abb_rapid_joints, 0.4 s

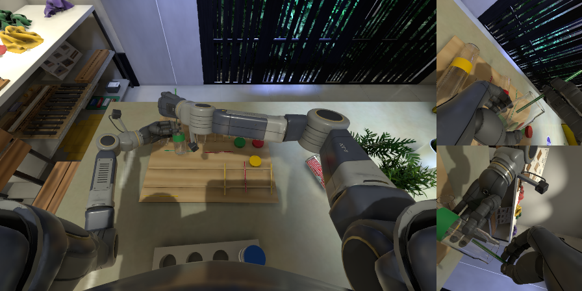R joints 6 69 -88 86 13 -44 -3, 565 157 227, 85 1 -52, 2 100 5, 2, tips 15 39 125, 24 56 125, 6 55 126, -10 42 56, -22 41 51. L joints 66 23 -56 80 87 -68 35, 520 164 147, 5 -100 -2, -87 -5 50, 41, tips 15 -18 124, 20 -74 125, 4 -74 125, -13 -75 121, -27 -71 110. Torso joints 572. Base. Head 0 57. Camera 104 1 669, 54 0 -84, 0 -100 0
T_ROB_R: MoveAbsJ [5.7,69.4,-88.5,85.8,12.8,-43.9,-2.9], vmax, fine, tool0;
T_ROB_R: g_MoveTo 1.6;
T_ROB_R: Set_thumb [14.8,38.9,124.9];
T_ROB_R: Set_index [23.5,55.6,125.3];
T_ROB_R: Set_middle [6.2,55.3,125.5];
T_ROB_R: Set_ring [-10.4,42.2,56.1];
T_ROB_R: Set_little [-21.8,41.3,51.1];
T_ROB_L: MoveAbsJ [65.7,22.7,-55.6,79.9,87.5,-67.5,35.1], vmax, fine, tool0;
T_ROB_L: g_MoveTo 40.7;
T_ROB_L: Set_thumb [14.9,-18.3,124.3];
T_ROB_L: Set_index [20.4,-73.9,125.2];
T_ROB_L: Set_middle [4.1,-74.2,125.5];
T_ROB_L: Set_ring [-12.6,-74.8,121.2];
T_ROB_L: Set_little [-27.3,-70.9,109.6];
Set_torso [572.0];
Set_base [0.0,0.0,0.0];
Set_head [0.0,57.3];

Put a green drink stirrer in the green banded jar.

T_ROB_R: MoveAbsJ [5.7,68.6,-88.7,86.1,11.7,-44.2,-2.6], vmax, fine, tool0;
T_ROB_R: g_MoveTo 0.0;
T_ROB_R: Set_thumb [14.8,51.9,119.9];
T_ROB_R: Set_index [22.3,49.6,123.2];
T_ROB_R: Set_middle [5.8,49.8,123.0];
T_ROB_R: Set_ring [-10.6,42.5,55.9];
T_ROB_R: Set_little [-21.3,40.9,51.3];
T_ROB_L: g_MoveTo 25.7;
T_ROB_L: Set_thumb [15.0,-56.4,111.4];
T_ROB_L: Set_index [19.9,-53.6,120.2];
T_ROB_L: Set_middle [4.6,-62.1,122.2];
T_ROB_L: Set_ring [-11.7,-70.7,120.7];
T_ROB_L: Set_little [-27.6,-68.7,109.4];
Set_base [0.1,0.0,0.0];
Set_head [0.0,57.1];
